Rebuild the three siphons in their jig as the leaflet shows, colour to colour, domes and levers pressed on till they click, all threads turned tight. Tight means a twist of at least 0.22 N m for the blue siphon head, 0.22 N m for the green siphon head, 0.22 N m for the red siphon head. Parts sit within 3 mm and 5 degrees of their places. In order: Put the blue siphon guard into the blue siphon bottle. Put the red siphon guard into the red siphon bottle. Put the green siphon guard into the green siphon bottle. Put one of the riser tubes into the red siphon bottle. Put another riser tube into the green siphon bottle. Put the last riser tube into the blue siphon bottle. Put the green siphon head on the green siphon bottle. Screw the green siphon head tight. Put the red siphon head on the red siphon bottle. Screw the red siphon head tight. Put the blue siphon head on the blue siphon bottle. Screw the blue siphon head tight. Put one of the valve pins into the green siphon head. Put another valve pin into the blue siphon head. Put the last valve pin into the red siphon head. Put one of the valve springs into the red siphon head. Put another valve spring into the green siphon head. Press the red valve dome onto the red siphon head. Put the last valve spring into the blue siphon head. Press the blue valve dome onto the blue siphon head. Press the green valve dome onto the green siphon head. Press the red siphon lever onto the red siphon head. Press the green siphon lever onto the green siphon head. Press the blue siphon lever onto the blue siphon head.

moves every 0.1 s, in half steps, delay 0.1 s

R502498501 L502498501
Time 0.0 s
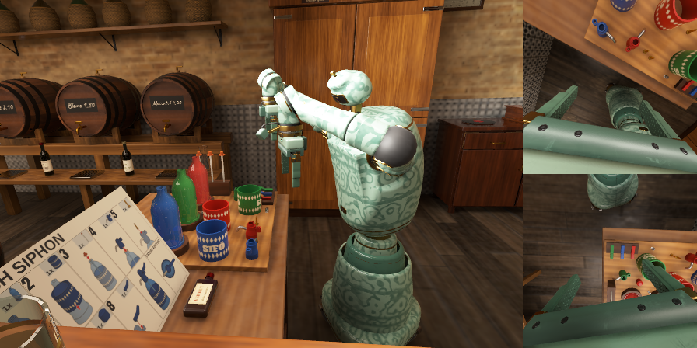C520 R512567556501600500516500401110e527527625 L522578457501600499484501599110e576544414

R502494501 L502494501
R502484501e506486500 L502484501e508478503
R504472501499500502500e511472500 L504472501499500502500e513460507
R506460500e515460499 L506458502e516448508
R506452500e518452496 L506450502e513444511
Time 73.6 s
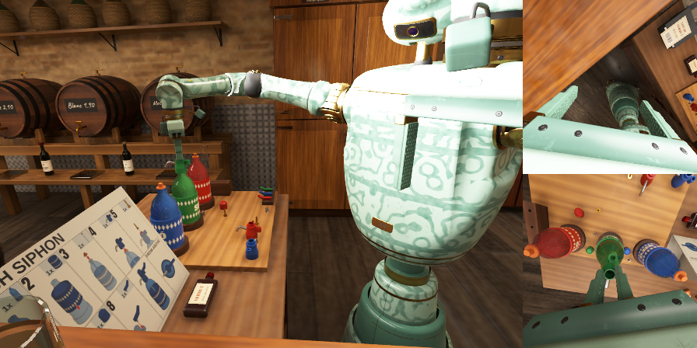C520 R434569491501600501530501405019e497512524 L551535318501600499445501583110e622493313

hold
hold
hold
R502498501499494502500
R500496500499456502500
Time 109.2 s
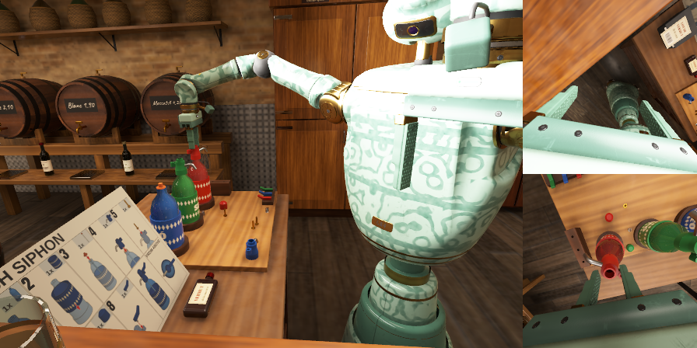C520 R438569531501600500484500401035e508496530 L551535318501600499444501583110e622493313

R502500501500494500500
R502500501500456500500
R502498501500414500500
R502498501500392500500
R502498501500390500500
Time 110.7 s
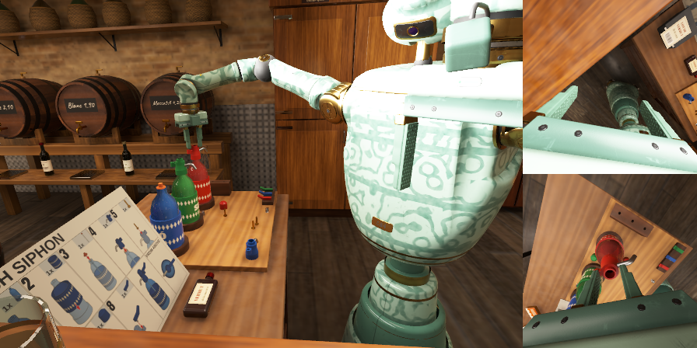C520 R438569531501600500576499565035e508499533 L551535318501600499445501583110e622493313

R500498500500388500500
R500498500500388500500
R500500500500390500500
R502500501500390500500
R502500501500388500500
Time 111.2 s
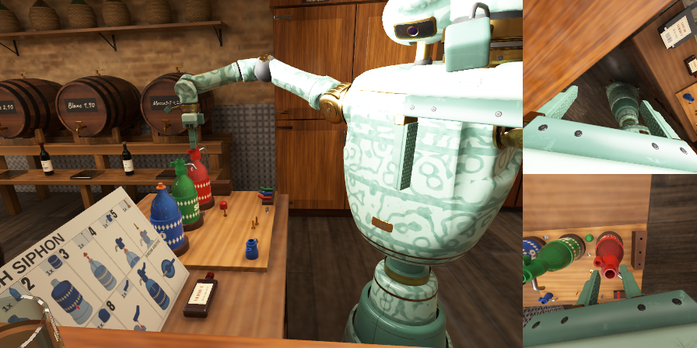C520 R438569531501600501484499599035e509500533 L551535318501600499445501583110e622493313

R502498501498388499500
R500498500498390499500
R500498500500390500500
R500500500500388500500e502508505
R502500501500388500500
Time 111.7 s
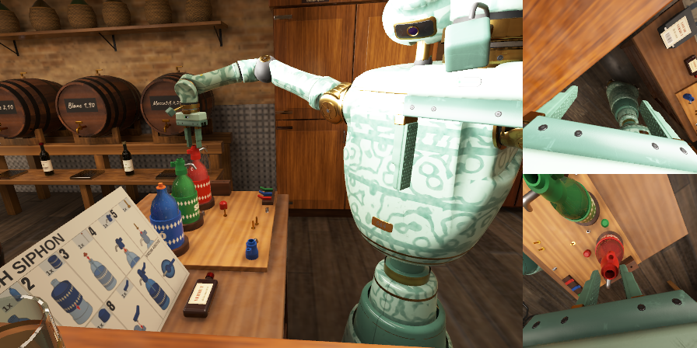C520 R438569531501600501408500538035e509500534 L551535318501600499445501583110e622493313

R502500501500390500500
R500498500500390500500
R500498500500388500500
R500498500500396500500
R502500501501434498500
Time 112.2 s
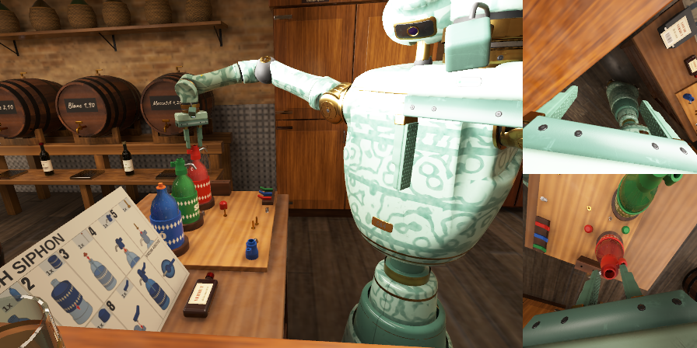C520 R438569531500600500419501442035e509501535 L551535318501600499445501583110e622493313

hold
R500498500500496500500
R500498500500500500465
hold
R502500501
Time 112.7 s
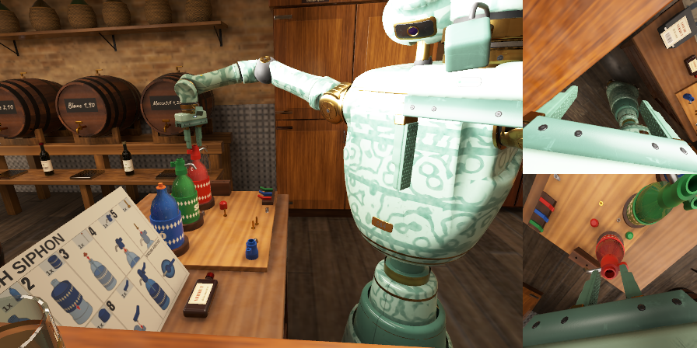C520 R438569531501600501432501427022e509501534 L551535318501600499445501583110e622493313

hold
R502500501500508500500
R502500501500544500500
R502500501500584500500
R500502500500604500500e501506503
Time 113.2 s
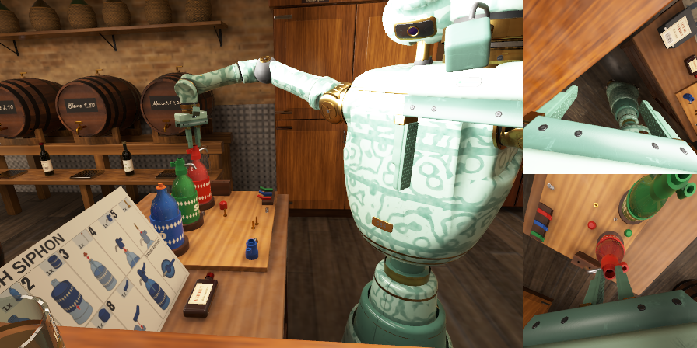C520 R438569531501600501418501443020e509501534 L551535318501600499444501583110e622493313

R500502500500608500500
R502502501499608502500
R502502501499608502500
R500502500500608500500
R500502500500608500500
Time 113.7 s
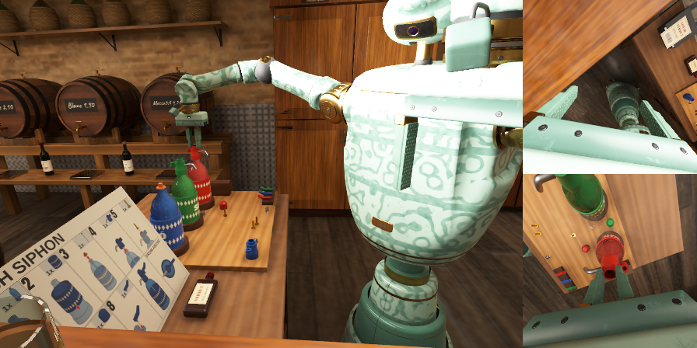C520 R438569531501600500407501537020e509501535 L551535318501600499445501583110e622493313

R500502500500608500500
R500502500502608501500
R500502500502610501500
R500502500502610501500
R501502503502608501500e501502503
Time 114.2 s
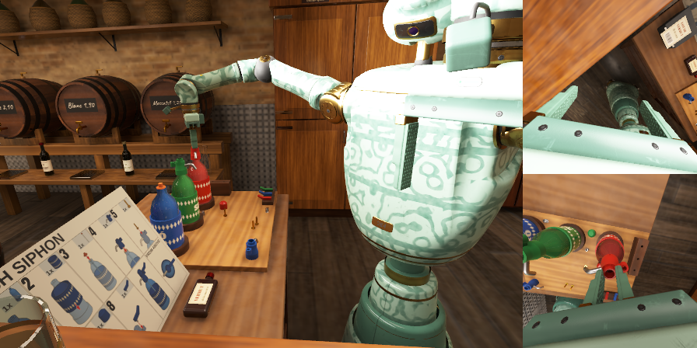C520 R438569531501600500480500598020e509500534 L551535318501600499445501583110e622493313

R501502503502608501500
R500502500500608500500
R500502500500608500500
R500502500500608500500
R500502500500608500500
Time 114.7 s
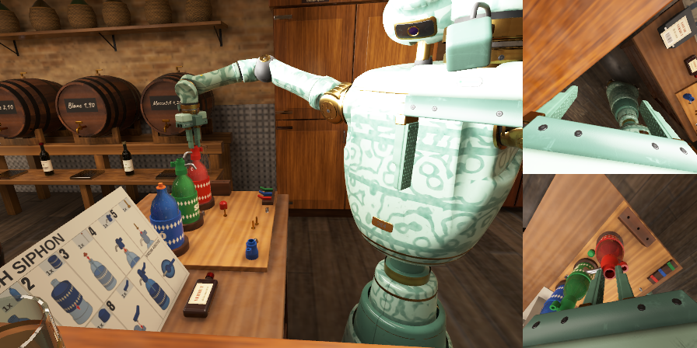C520 R438570531501600500571499570020e509500534 L551535318501600499444501583110e622493313

R500502500500608500500
R502502501500608500500
R502502501500610500500
R500502500500608500500e498500499
R500502500500608500500
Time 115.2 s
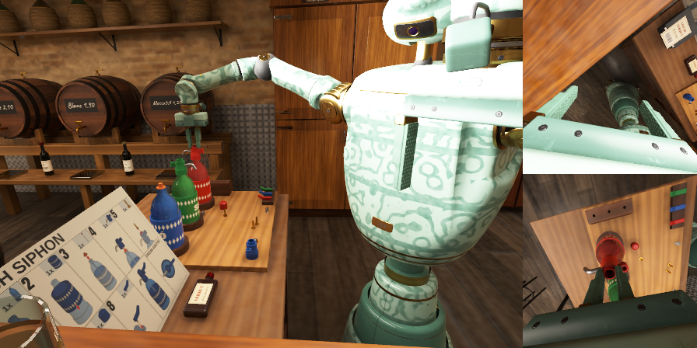C520 R438570531501600500598499479020e509498533 L551535318501600499444501583110e622493313

R500502500500608500500
R502502501500608500500
R502502501500610500500
R500502500500610500500
R500502500500600500500
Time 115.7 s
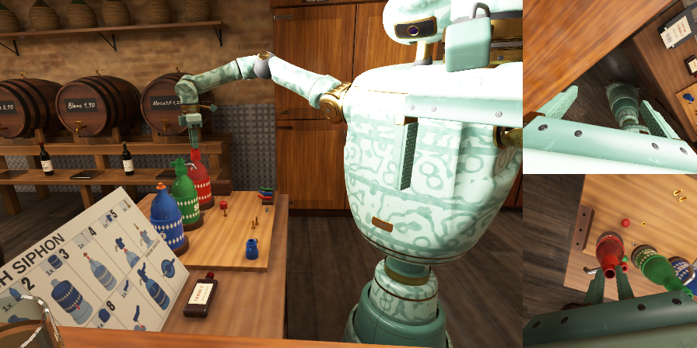C520 R438570531501600500536500407020e508497532 L551535318501600499445501583110e622493313

R502500501500564500500e500500500
hold
R500500500500504500500
hold
R502500501500500500515
hold
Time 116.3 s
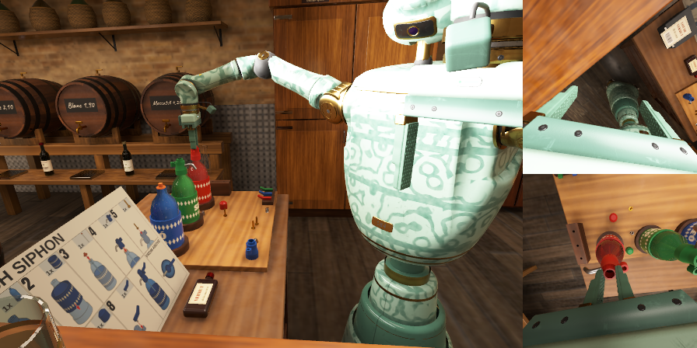C520 R438570531501600500498500400020e508497531 L551535318501600499445501583110e622493313

R500500500
hold
R500498500500492500500
R502498501500456500500
R502498501500416500500
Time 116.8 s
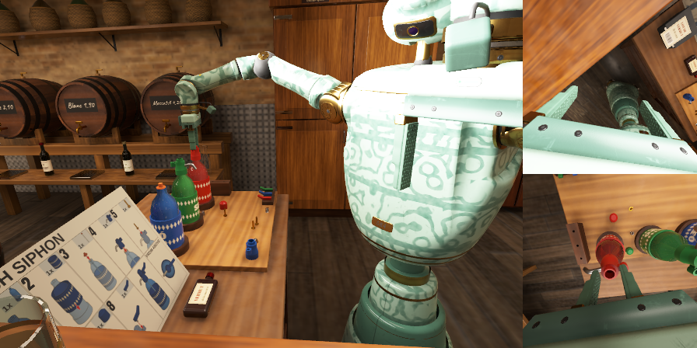C520 R438570531501600500500500400035e508497531 L551535318501600499445501583110e622493313

R500498500500396500500
R500498500500392500500
R500500500500392500500
R502500501500392500500
R502500501500392500500
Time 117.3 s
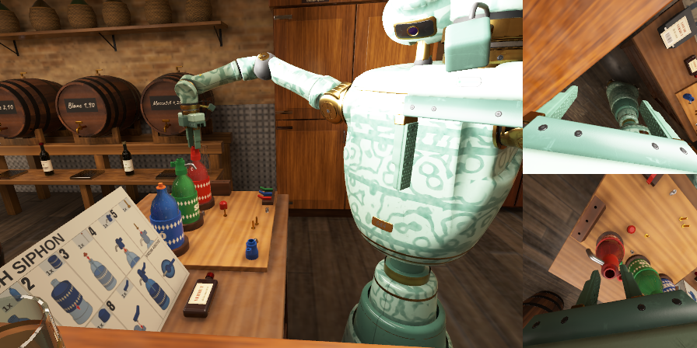C520 R438570531501600500577499437035e508498532 L551535318501600499445501583110e622493313

R502498501500390500500
R500498500500390500500
R500500500500392500500e502510507
R500500500500392500500
R502500501500392500500
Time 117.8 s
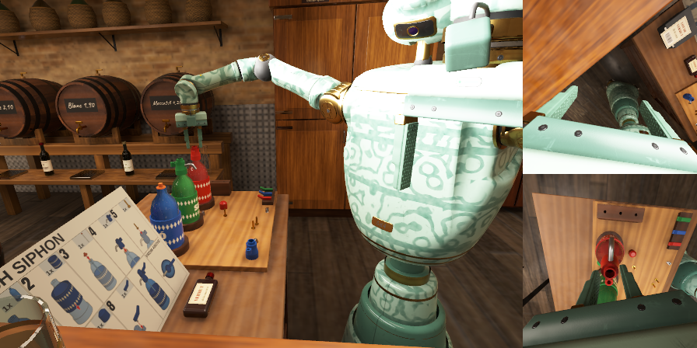C520 R438570531501600500595499530035e508499533 L551535318501600499444501583110e622493313

R502498501500392500500
R500500500500392500500
R500500500500392500500
R499500502500390500500
R501498503500390500500
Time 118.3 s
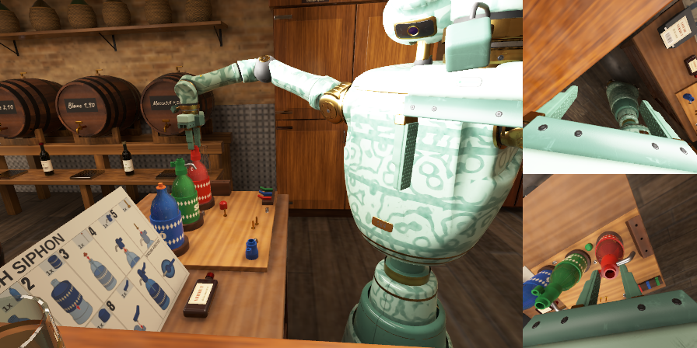C520 R438570531501600501527499596035e508500534 L551535318501600499444501583110e622493313

R502498501500392500500
R500498500500392500500
R500500500500392500500
R502500501500392500500
R502500501498392499500
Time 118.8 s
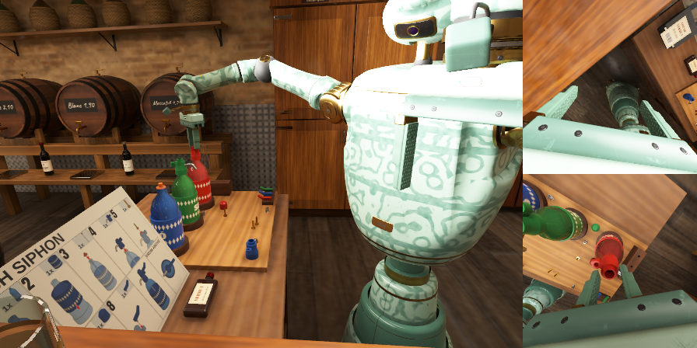C520 R438570531501600501434500575035e509500534 L551535318501600499444501583110e622493313

R500498500498392499500e501508504
R500498500500390500500
R502500501500390500500
R502500501500392500500
R500498500500392500500
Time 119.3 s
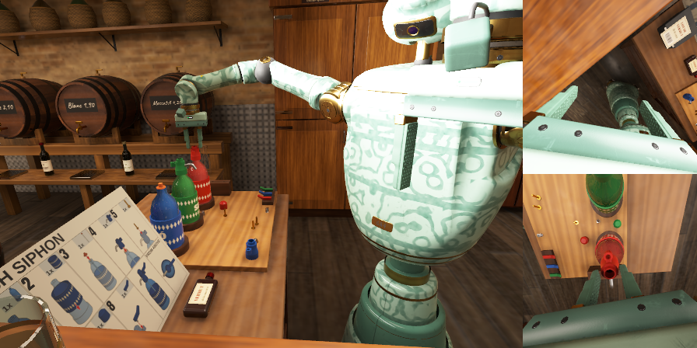C520 R438570531501600501401501485035e509501535 L551535318501600499445501583110e622493313

R500498500500398500500
R500498500500436500500
R502500501500476500500
hold
R503500499501500498465
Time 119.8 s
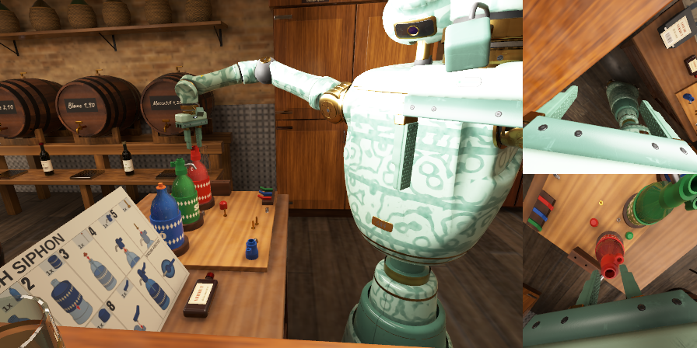C520 R438570531500600500433501426035e509501535 L551535318501600499445501583110e622493313

hold
R500498500500502500500
hold
R500498500500508500500
R500498500500544500500
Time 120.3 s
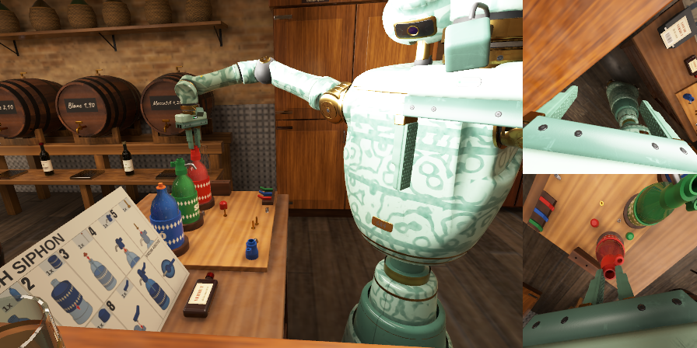C520 R438570531501600501433501426020e509501535 L551535318501600499445501583110e622493313

R500500500499584502500
R502500501499604502500e502504505
R501500503500608500500
R500500500500608500500
R500500500502608501500
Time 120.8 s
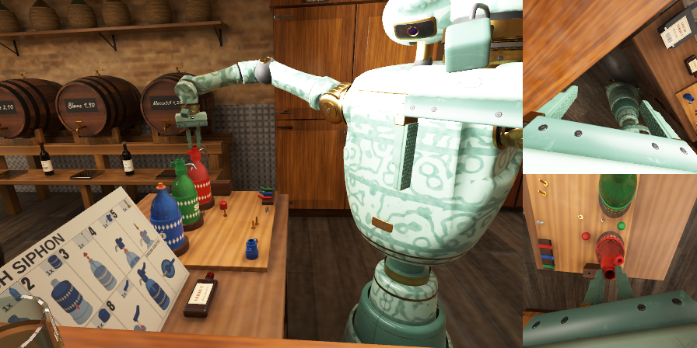C520 R438570531501600500401501487020e509501534 L551535318501600499445501583110e622493313

R502500501502608501500
R502500501499608502500e502502505
R502500501499608502500
R500500500500608500500
R500500500502608501500
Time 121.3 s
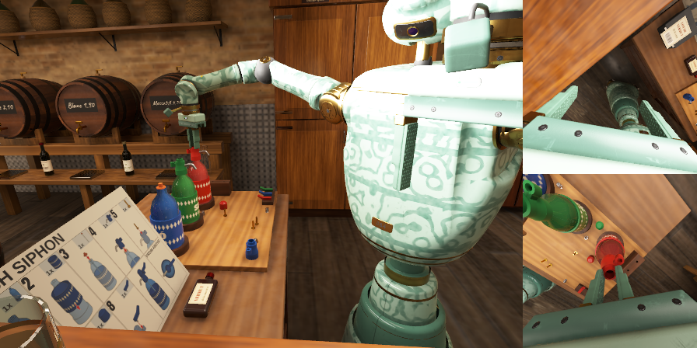C520 R438570531501600500435501576020e509501534 L551535318501600499445501583110e622493313

R502500501502610501500
R502500501500610500500
R502500501500608500500e497502501
R500500500500608500500
R500500500500608500500
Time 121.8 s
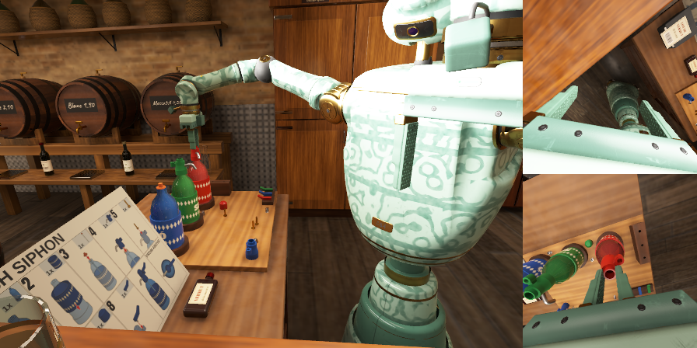C520 R438570531501600500528500596020e509500534 L551535318501600499445501583110e622493313

R500500500500608500500
R500500500500608500500
R500500500500608500500
R500500500500608500500
R500500500500608500500e500500500
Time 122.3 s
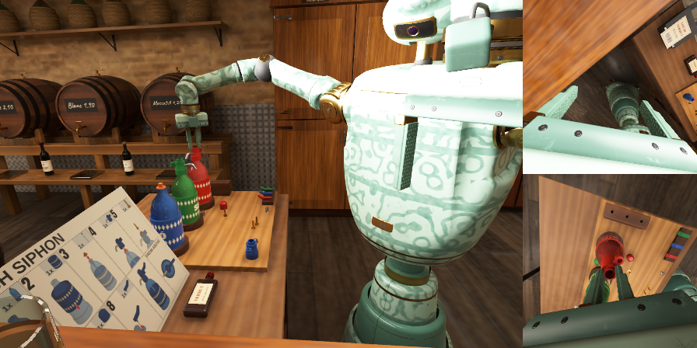C520 R438570531501600500595499530020e509499533 L551535318501600499445501583110e622493313

R500500500500608500500
R500500500500608500500
R500500500500610500500
R500500500500610500500
R500500500500608500500 L500500500
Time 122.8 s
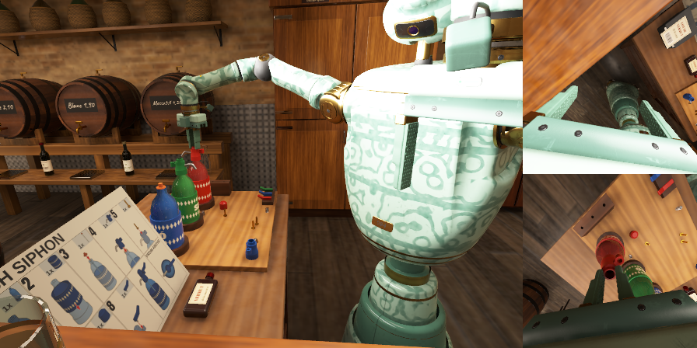C520 R438571531501600501577500436020e508499532 L551535318501600499444501583110e622493313

R500500500500608500500
R500500500500602500500
R500500500500564500500
R500500500500524500500
Re504506506
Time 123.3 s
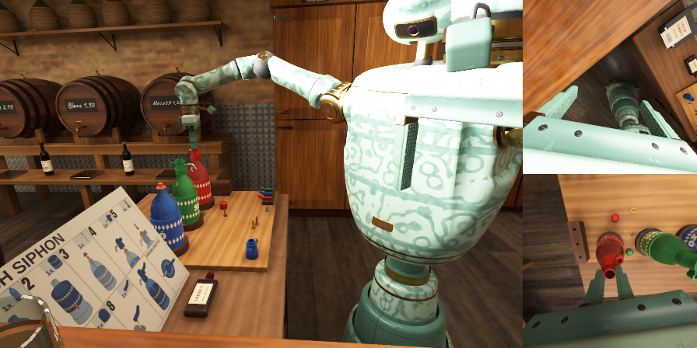C520 R438571531501600501501501400020e508497531 L551535318501600499444501583110e622493313

hold
hold
R500500500500500500515
hold
hold
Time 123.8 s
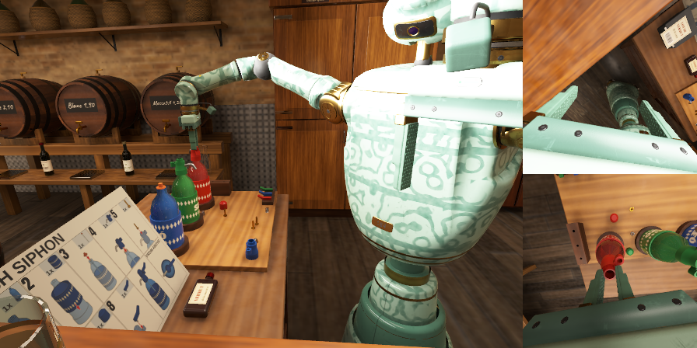C520 R438571531501600501500501400029e508498531 L551535318501600499444501583110e622493313

hold
R502498501499492502500
R502498501499454502500
R502498501500412500500
R501498498500392500500
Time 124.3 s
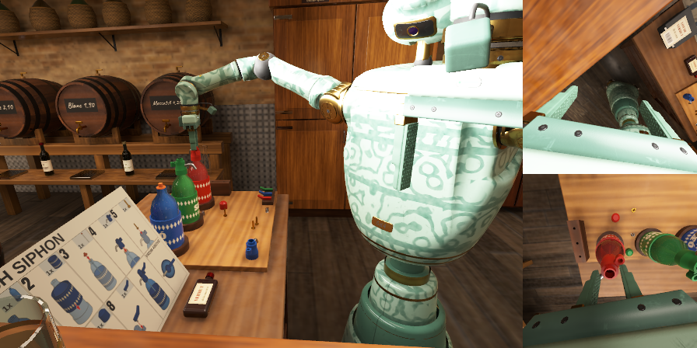C520 R438571531500600500513500401035e508498532 L551535318501600499445501583110e622493313

R500498500500388500500
R502498501500388500500
R502500501500388500500
R500500500500386500500
R500500500500386500500
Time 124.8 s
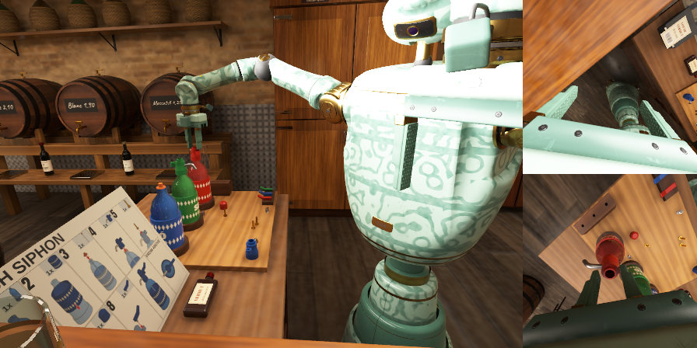C520 R438570531501600500591499458035e509499533 L551535318501600499445501583110e622493313

R502500501502388501500
R502498501502388501500
R502498501500388500500
R500498500500386500500e500510506
R500500500500386500500
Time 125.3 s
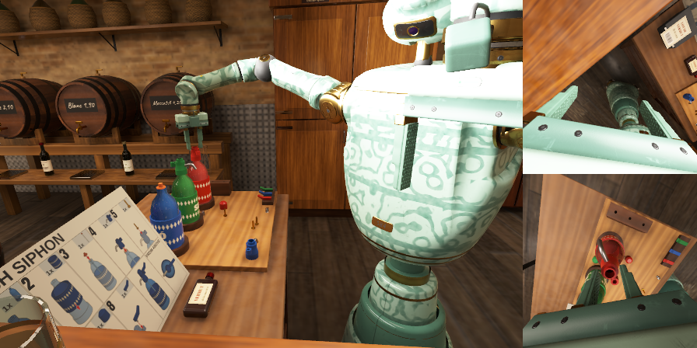C520 R438570531501600500582499557035e509499533 L551535318501600499445501583110e622493313

R500500500500396500465
R502500501500434500500
R500498500500474500500
hold
R500500500500508500500
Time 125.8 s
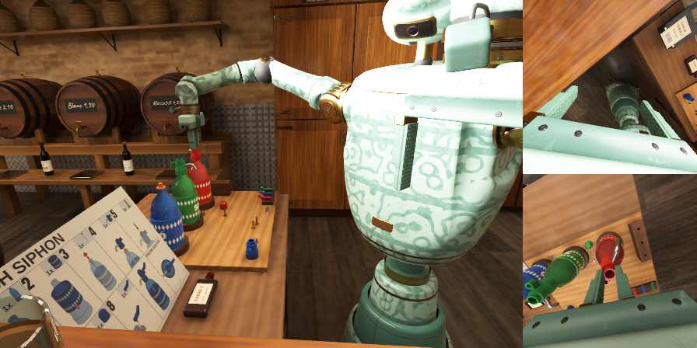C520 R438571531501600500525499597020e509501534 L551535318501600499445501583110e622493313

R502502501500546500500
R500504500500586500500
R500506500500604500500
R500508500500608500500
R500510500500610500500
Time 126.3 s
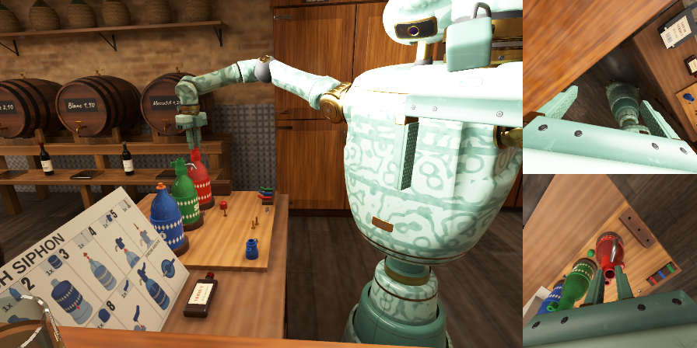C520 R438571531501600500569499572019e508500534 L551535318501600499445501583110e622493313

R500512500500610500500
R500514500498610499500e501508504
R500516500498608499500
R500516500498598499500
R500518500498586499500
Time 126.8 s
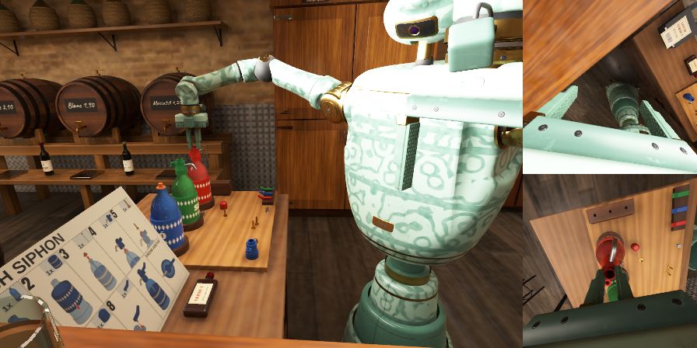C520 R438571531500600501598500482019e508500533 L551535318501600499445501583110e622493313

R500518500498574499500
R500518500498562499500
R500518500499550497500
R500518500499542497500
R500518500498538499500
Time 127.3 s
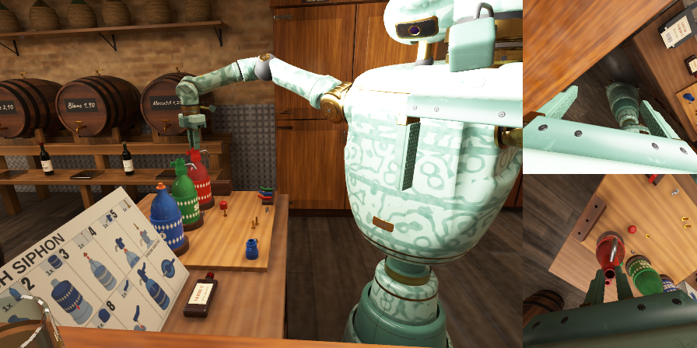C520 R438571531500600501568501427019e508499533 L552535318501600499445501583110e622493313

R500518500498536499500
R500518500498534499500
R500518500499534497500
R500518500499534497500
R500518500499532497500
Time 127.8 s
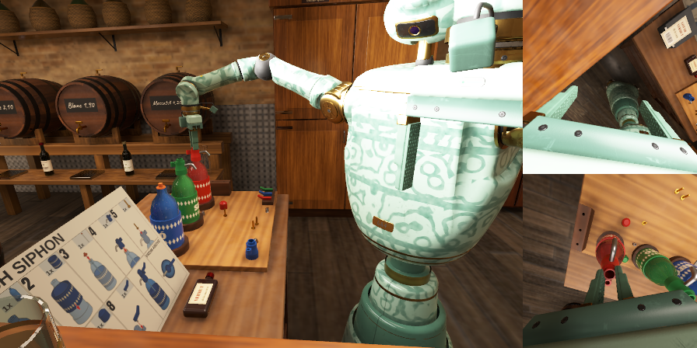C520 R438571531500600501541501409019e508498532 L552535318501600499444501583110e622493313

R500518500498532499500
R500518500498534499500
R499518502498536499500
R499518502499534497500
R497502501500488500500
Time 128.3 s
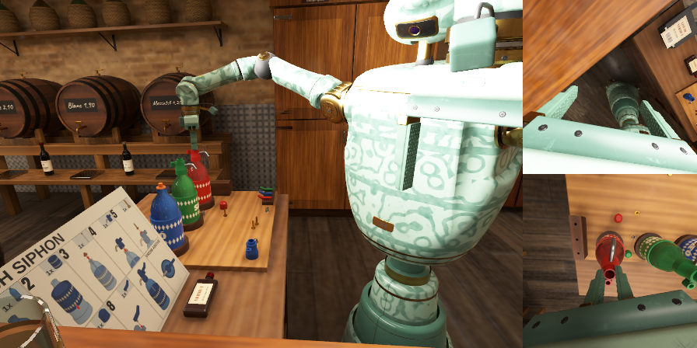C520 R438571531500600500514500401020e508498532 L552535318501600499444501583110e622493313

hold
hold
hold
hold
hold
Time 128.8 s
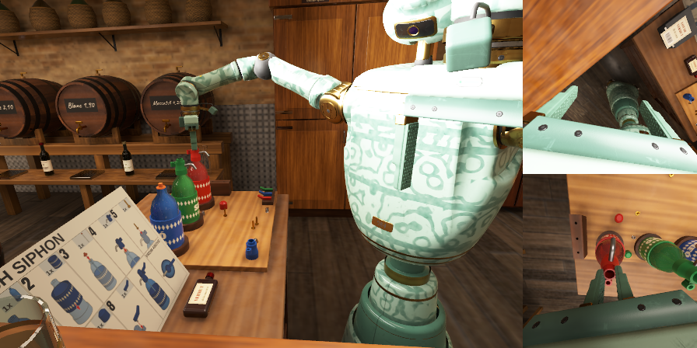C520 R438571531500600500519500402019e508498532 L551535318501600499444501583110e622493313

R500502500500500500516
hold
hold
hold
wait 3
R500476500
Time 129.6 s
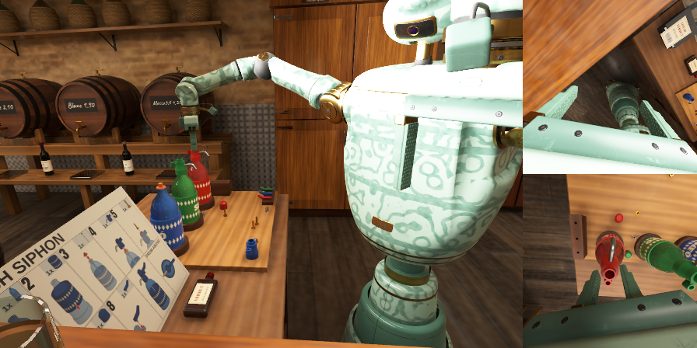C520 R438571531500600500519500402035e508498532 L551535318501600499444501583110e622493313

R501454498500496500500
R507444492500482500500
R512452483500468500500
R519476471501448498500
R523500464501432498500
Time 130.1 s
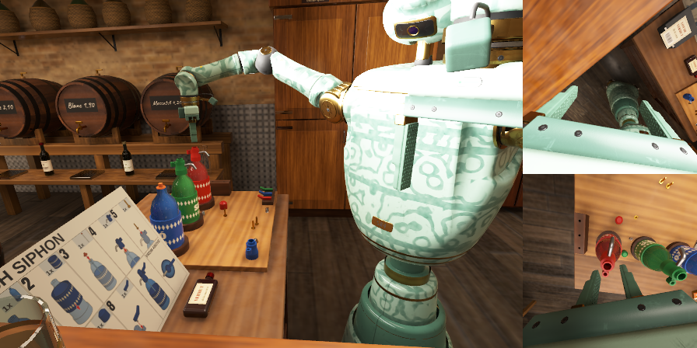C520 R439562529500600500530500405035e510493531 L551535318501600499444501583110e622493313

R526514461500424500500
R527518459500422500500
R528518457500422500500
R528518457500422500500
R528518457501422498500
